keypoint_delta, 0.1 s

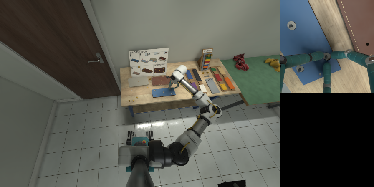R 332 906 505, 0 100 1, 75 0 66, 16, tips 0 -14 200, 13 7 200, -12 7 200. Base. Camera 1780, 0 90 44, 100 1 0

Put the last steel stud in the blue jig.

R497492490508501522502497515t500500500i500500500m500500500 B500500500
